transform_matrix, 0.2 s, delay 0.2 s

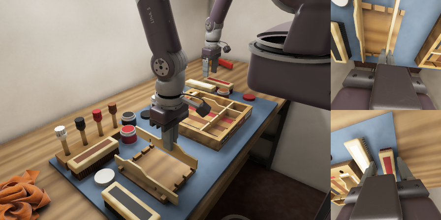R 484 -341 896, 1 0 -100, -7 -100 0, 62. L 282 224 905, 0 0 -100, -4 -100 0, 5. Base. Camera -7 579 1276, 56 -66 -50, -77 -64 -2
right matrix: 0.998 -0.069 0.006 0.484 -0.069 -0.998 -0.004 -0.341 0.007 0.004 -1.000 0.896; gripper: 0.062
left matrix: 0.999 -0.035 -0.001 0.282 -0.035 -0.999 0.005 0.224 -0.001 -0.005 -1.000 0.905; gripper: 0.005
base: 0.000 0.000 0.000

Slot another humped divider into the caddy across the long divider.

right matrix: 0.998 -0.069 0.006 0.485 -0.069 -0.998 -0.003 -0.342 0.007 0.003 -1.000 0.895
left matrix: 0.949 -0.314 0.002 0.308 -0.314 -0.949 0.004 0.131 0.001 -0.004 -1.000 0.914; gripper: 0.000
